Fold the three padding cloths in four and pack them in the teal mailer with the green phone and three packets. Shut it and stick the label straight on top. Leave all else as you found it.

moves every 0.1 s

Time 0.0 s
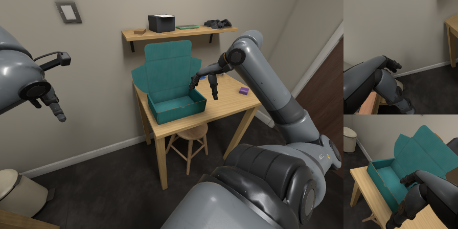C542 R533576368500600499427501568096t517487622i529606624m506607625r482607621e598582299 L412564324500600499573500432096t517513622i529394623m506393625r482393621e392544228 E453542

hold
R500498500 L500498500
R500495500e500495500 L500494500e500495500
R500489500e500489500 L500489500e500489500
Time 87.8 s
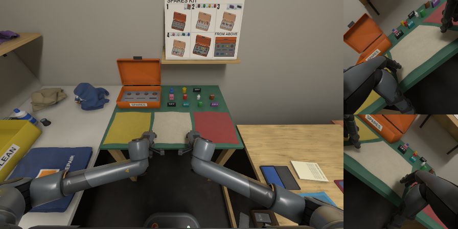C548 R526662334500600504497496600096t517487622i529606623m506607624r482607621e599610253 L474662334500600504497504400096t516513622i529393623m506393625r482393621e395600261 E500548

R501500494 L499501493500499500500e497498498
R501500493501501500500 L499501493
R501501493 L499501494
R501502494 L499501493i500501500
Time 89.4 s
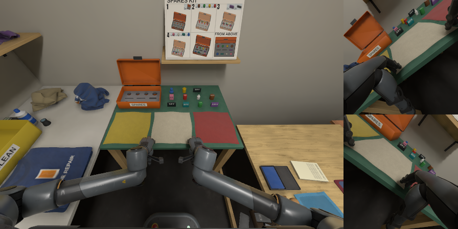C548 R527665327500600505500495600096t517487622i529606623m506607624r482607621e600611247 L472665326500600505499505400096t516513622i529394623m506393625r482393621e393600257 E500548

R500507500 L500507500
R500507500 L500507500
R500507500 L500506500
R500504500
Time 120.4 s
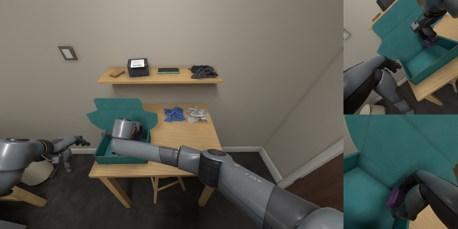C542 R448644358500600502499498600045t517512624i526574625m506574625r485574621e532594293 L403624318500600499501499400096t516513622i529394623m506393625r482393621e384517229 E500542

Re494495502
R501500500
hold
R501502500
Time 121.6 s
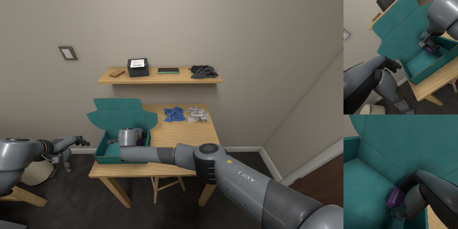C542 R449659361500600503499497600045t517512624i526574625m506574625r485574621e528589294 L403624318500600499501499400096t516513622i529394623m506393625r482393621e384517229 E500542

R501515502e492498499
R500509500e495498499
R500506500e496498500
R500506500e496498500
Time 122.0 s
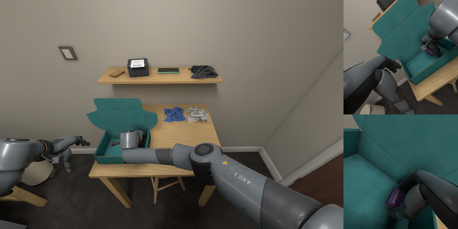C542 R449665362500600503499497600045t517512624i526574625m506574625r485574621e525588294 L403624318500600500501500400096t516513622i529394623m506393625r482393621e384517229 E500542

R500506500e496498500
R500506500e496499499
hold
hold
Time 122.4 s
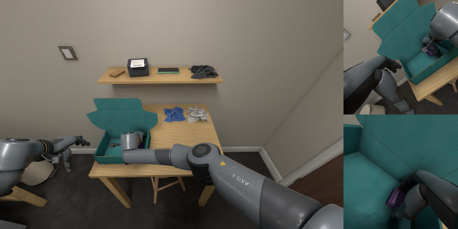C542 R449667361500600502499498600045t517512624i526574625m506574625r485574621e524588293 L403624318500600499501499400096t516513622i529394623m506393625r482393621e384517229 E500542

hold
R501500500t501506499i500497499m500498499
Rt500501500i500499500m500499500r500499500
Rt500499500i500501500m500501500r500501500
Rt500499500i500502500m500502500r500502500
Rt500498500i500502500m500503500r500503500
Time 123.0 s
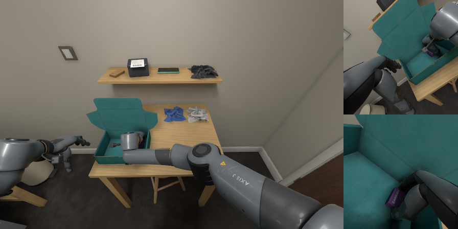C542 R449667361500600503499497600049t517510624i526576625m506575625r485575621e524588293 L403624318500600499501499400096t516513622i529394623m506393625r482393621e384517229 E500542

Rt500498500i500503500m500503500r500504500
Rt500495500i501509500m500508500r499509500
Rt500498500i501508500
Rt500501500i500505500
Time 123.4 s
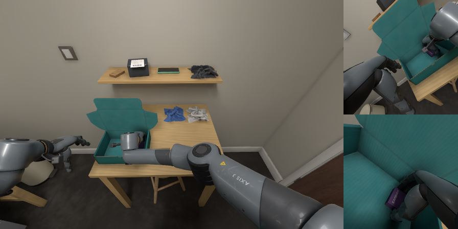C542 R449667361500600503499497600060t517507624i527583625m506582625r484583621e524588293 L403624318500600499501499400096t516513622i529394623m506393625r482393621e384517229 E500542

hold
R500495500m500501500
R500487499m500501500e505488511
R500482499e507481515
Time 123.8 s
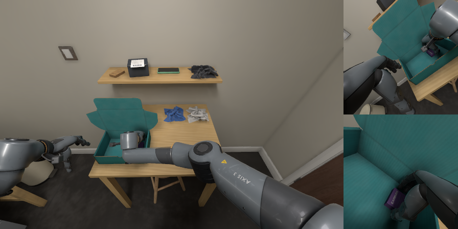C542 R449664361500600503499497600059t517509624i527584625m506584625r484584621e526586295 L403624318500600499501499400096t516513622i529394623m506393625r482393621e384517229 E500542

R501482499e507480514
R502478496499500500500e510481514
R505469493e519481515
R508463491e522480516
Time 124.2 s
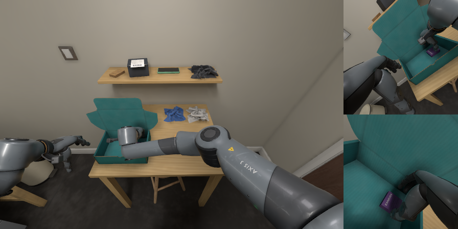C542 R450656360500600502499498600059t517509624i527584625m506584625r484584621e531577302 L403624318500600499501499400096t516513622i529394623m506393625r482393621e384517229 E500542

R509462491e521479514
R516470491t500498500i500502500m500502500r500502500
R530484490
R541494490
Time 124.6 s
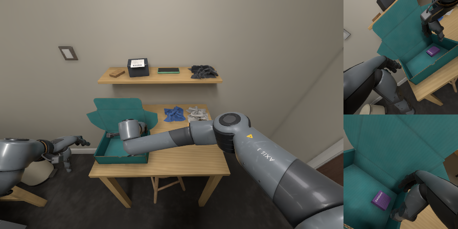C542 R458642356500600502499498600061t517508624i527586625m506585625r484586621e544570307 L403624318500600500501500400096t516513622i529394623m506393625r482393621e384517229 E500542

R545498491e544494505
R545498491e543492502
R544497490e544494498
R544497489e544494495
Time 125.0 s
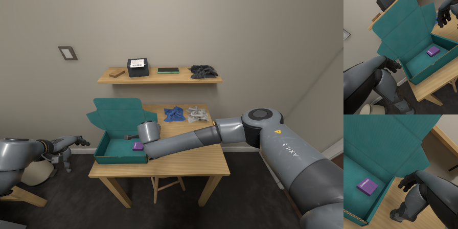C542 R477640351499600502499498600062t517507624i527586625m506586625r484586621e564568308 L403624318500600499501499400096t516513622i529394623m506393625r482393621e384517229 E500542

R544498490e541492493
R543498490e541492490 L500500499
R543497490e539491488
R534498492 L500500500
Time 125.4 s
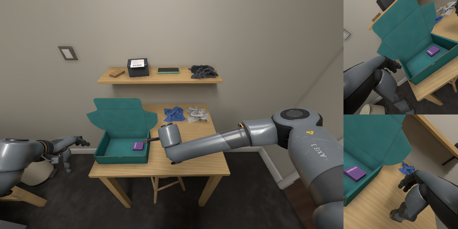C542 R496639347499600502499498600062t517507624i527586625m506586625r484586621e582564304 L403624317500600499501499400096t516513622i529394623m506393625r482393621e384517228 E500542

R516499496
hold
hold
R499500501
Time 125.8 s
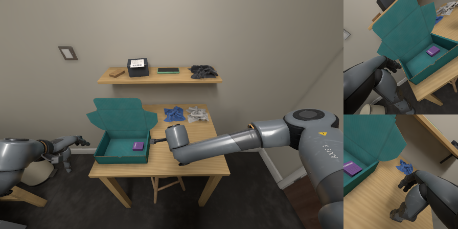C542 R500639346500600502499498600062t517507624i527586625m506586625r484586621e586563302 L403624318500600499501499400096t516513622i529394623m506393625r482393621e384517229 E500542

hold
hold
R502499500
hold
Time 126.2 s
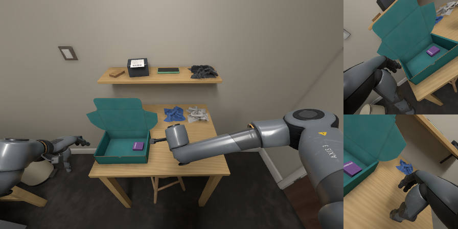C542 R500638346500600502499498600062t517507624i527586625m506586625r484586621e586563302 L403624318500600499501499400096t516513622i529394623m506393625r482393621e384517229 E500542

hold
hold
hold
R500500500 B504500499
B516500499
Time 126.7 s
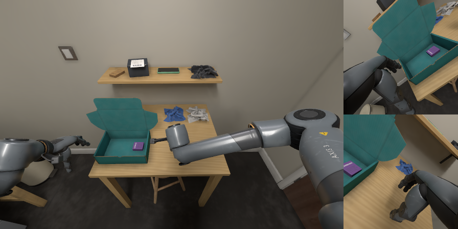C542 R500638346500600502499498600062t517507624i527586625m506586625r484586621e586563303 L403624318500600500501500400096t516513622i529394623m506393625r482393621e384517229 E500542

B532500499
R500503505 B545500500
B551500500
B549500500
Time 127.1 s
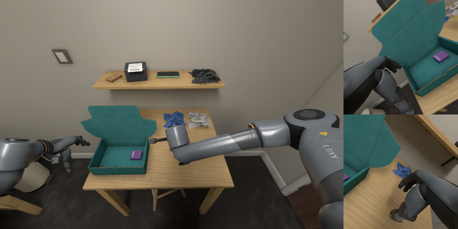C542 R500638346500600502499498600062t517507624i527586625m506586625r484586621e586563302 L403624318500600500501500400096t516513622i529394623m506393625r482393621e384517228 E500542

B540500499
R500497495501500500500 B525500500
hold
hold
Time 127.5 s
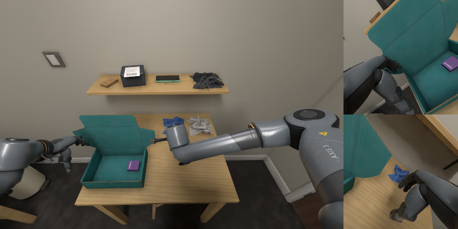C542 R500639346500600501499499600062t517507624i527586625m506586625r484586621e586563301 L403624317500600499501499400096t516513622i529394623m506393625r482393621e384516227 E500542

hold
hold
hold
hold
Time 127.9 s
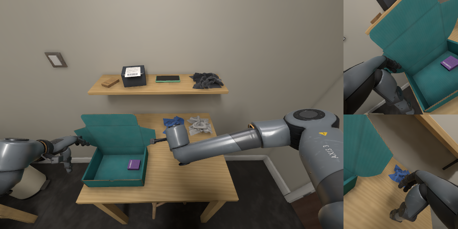C542 R500638346500600502499498600062t517507624i527586625m506586625r484586621e586563302 L403624318500600500501500400096t516513622i529394623m506393625r482393621e384517229 E500542

hold
hold
R500499499
hold
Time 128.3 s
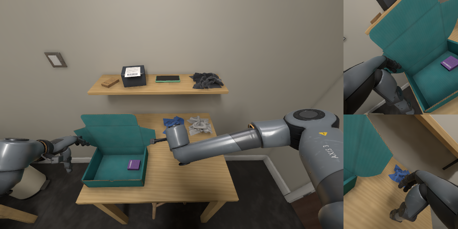C542 R500638346500600502499498600062t517507624i527586625m506586625r484586621e586563303 L403624318500600500501500400096t516513622i529394623m506393625r482393621e384517229 E500542

R501501503500498500500t500504500i500498500m500496500r500496500
R504503510500491500500t500505500i500497500m500495500r500495500
R508505517500485500500i500497500
R509506520500483500500t499500500i500501500m500499500
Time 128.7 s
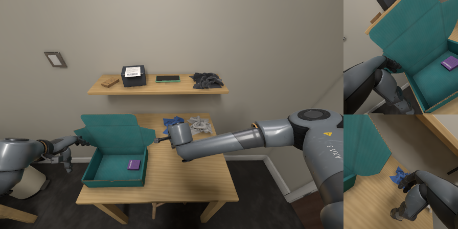C542 R501639349500600502490498600056t517511624i527584625m506582625r484582621e589562301 L403624318500600499501499400096t516513622i529394623m506393625r482393621e384517228 E500542

R509506520500483500500t500505500i500498500m500499500
R508506521500483500500t500501500i500497500
R508505520500483500500t500504500i500498500m500499500e502491500
R508505520500483500500t500499500i500499500
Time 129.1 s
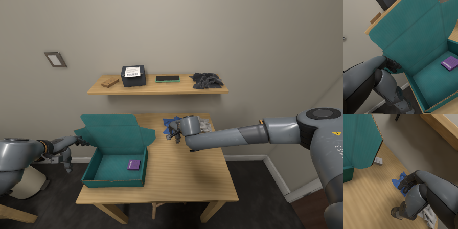C542 R505643359499600501462499592051t517514624i527582625m506581625r484581621e591559300 L403624318500600499501499400096t516513622i529394623m506393625r482393621e384517228 E500542

R505506520501483500500
R496508520501484500500
R488510521500485500500
R484512521499486500500
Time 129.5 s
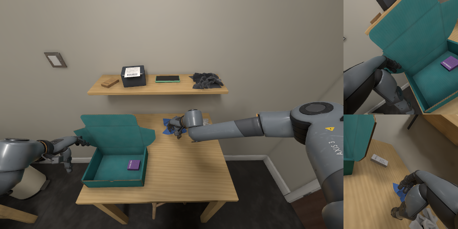C542 R504646368499600501440498580052t517513624i527582625m506581625r484581621e586558303 L403624318500600500501500400096t516513622i529394623m506393625r482393621e383517229 E500542

R483511521500486500500
R484511520500486500500
R486510518500487500500e448477514 Le500500499
R491506516501491500500
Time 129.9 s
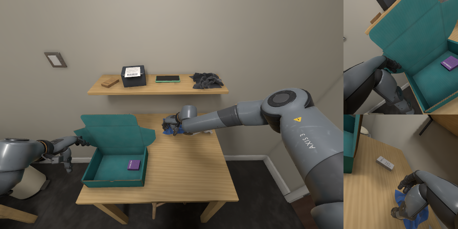C542 R497652376499600500425499566052t517513624i527582625m506581625r484581621e567551309 L403624318500600499501499400096t516513622i529394623m506393625r482393621e384517228 E500542

R493502512501495500500e470493503
R493503507500496500500e493511501
R495504506500495500500e506525499
R497504507500495500500
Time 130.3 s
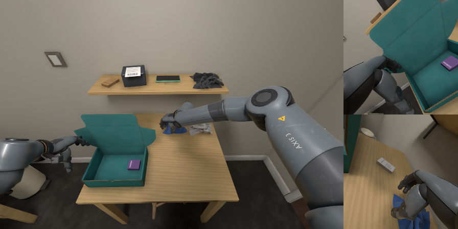C542 R494653381498600501420498560052t517513624i527582625m506581625r484581621e562555310 L403624318500600499501499400096t516513622i529394623m506393625r482393621e384517229 E500542

R498504507500496500500
hold
hold
hold
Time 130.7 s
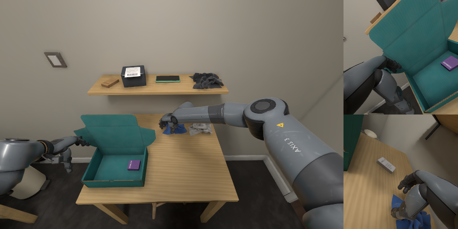C542 R493654382498600501418498557052t517513624i527582625m506581625r484581621e562560309 L403624318500600499501499400096t516513622i529394623m506393625r482393621e384517228 E500542

hold
hold
hold
R499501500
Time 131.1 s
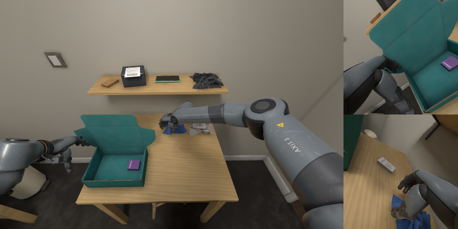C542 R493654382498600501418498557052t517513624i527582625m506581625r484581621e562560309 L403624318500600499501499400096t516513622i529394623m506393625r482393621e383517229 E500542

hold
R499500499
hold
hold
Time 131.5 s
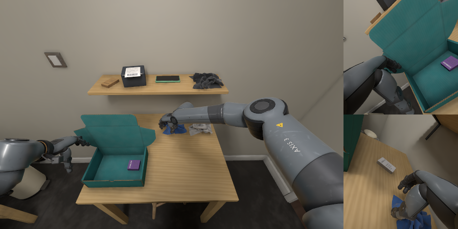C542 R493654382498600501418498557052t517513624i527582625m506581625r484581621e562560309 L403624318500600499501499400096t516513622i529394623m506393625r482393621e384517229 E500542

R498507504t500501500i500499500m500499500r500499500
R495515509t500502500r500497500
R494519510t500507500i500496500m500498500
R494518510t500501500i500500499m500499500
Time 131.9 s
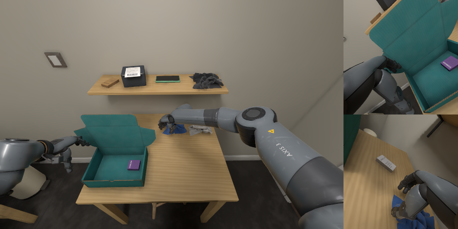C542 R491659385498600501418498557048t517515624i527580625m506580625r485579621e557568308 L403624318500600499501499400096t516513622i529394623m506393625r482393621e384517229 E500542

R494518510t500506499i500496499m500497499
R494517508t500498500i500499500m500499500
R497511504
hold
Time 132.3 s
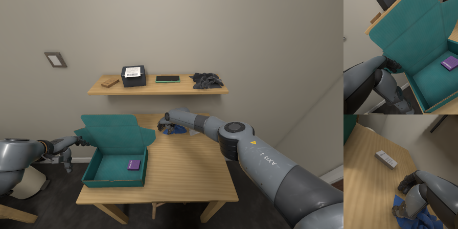C542 R489666388498600501418498557045t517517623i526578625m506578625r485579621e546578305 L403624318500600499501499400096t516513622i529394623m506393625r482393621e384517229 E500542

hold
hold
hold
hold
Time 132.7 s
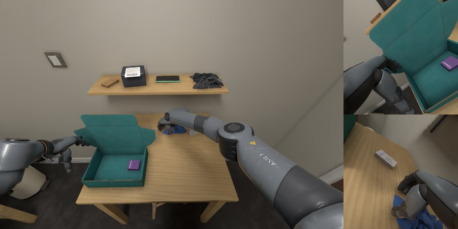C542 R489666389498600501418498557046t517515624i526578625m506578625r485579621e546578305 L403624318500600499501499400096t516513622i529394623m506393625r482393621e383517229 E500542

R500502500
R500504500
R500505500
R500505500
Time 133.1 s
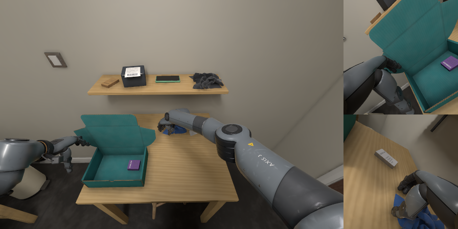C542 R489667389498600501418498557046t517515624i526578625m506578625r485579621e544580304 L403624318500600499501499400096t516513622i529394623m506393625r482393621e384517229 E500542

R500505500
R501505500
hold
hold
